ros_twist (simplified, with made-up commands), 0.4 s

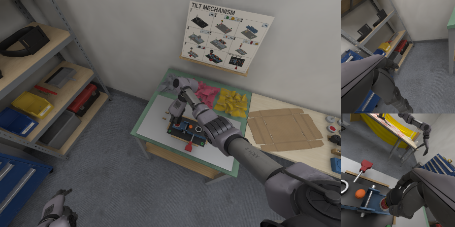R 528 -317 879, -1 1 -100, -26 97 1, 44, tips 15 17 124, 23 76 126, 5 75 125, -12 42 56, -28 40 51. L 456 339 889, 0 0 -100, -100 0 0, 96, tips 15 12 123, 26 -105 124, 5 -106 125, -16 -106 122, -40 -102 103. Base. Head -36 60. Camera 214 -39 1668, 41 -29 -87, -58 -81 0

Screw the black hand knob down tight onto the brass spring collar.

right_twist: {linear: {x: 0.002, y: 0.000, z: -0.010}, angular: {x: -0.01, y: -0.01, z: -0.19}}
right_gripper: {position: 0.029}
right_thumb: {thumb_x: 0.000, thumb_y: 0.000, thumb_z: 0.000}
right_index: {index_x: 0.000, index_y: 0.000, index_z: 0.000}
right_middle: {middle_x: 0.000, middle_y: 0.000, middle_z: 0.000}
right_ring: {ring_x: 0.000, ring_y: 0.000, ring_z: 0.000}
right_little: {little_x: 0.000, little_y: 0.000, little_z: 0.000}
left_twist: {linear: {x: 0.000, y: 0.000, z: 0.000}, angular: {x: 0.00, y: 0.00, z: 0.00}}
left_gripper: {position: 0.096}
left_thumb: {thumb_x: 0.000, thumb_y: 0.000, thumb_z: 0.000}
left_index: {index_x: 0.000, index_y: 0.000, index_z: 0.000}
left_middle: {middle_x: 0.000, middle_y: 0.000, middle_z: 0.000}
left_ring: {ring_x: 0.000, ring_y: 0.000, ring_z: 0.000}
left_little: {little_x: 0.000, little_y: 0.000, little_z: 0.000}
cmd_vel: {linear: {x: 0.000, y: 0.000}, angular: {z: 0.000}}
head: {pan: 0.00, tilt: 0.00}
